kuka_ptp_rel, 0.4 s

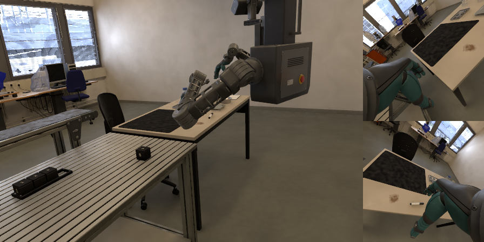R joints 59 40 -37 106 45 -98 39, 596 -224 1109, 0 0 -100, 100 0 0, 96, tips 15 -12 123, 21 106 124, 4 106 125, -13 107 122. L joints 38 42 -41 125 29 -97 58, 503 179 982, 1 -1 -100, -99 -11 -1, 72, tips 15 -3 125, 24 -91 126, 7 -90 126, -10 -40 66. Torso joints 348. Base. Camera -738 1233 1376, 75 -60 -28, -64 -77 -8

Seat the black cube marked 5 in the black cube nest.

R: PTP_REL {A1 0.09, A2 -0.08, A3 -0.03, A4 -0.16, A5 -0.04, A6 0.04, A7 -0.06}
L: PTP_REL {A1 0.09, A2 -0.05, A3 0.01, A4 -0.13, A5 0.00, A6 0.04, A7 -0.07}
L: GRIP(72.3)
SET_base({forward -43.9, left 113.8, turn_left 4.59})
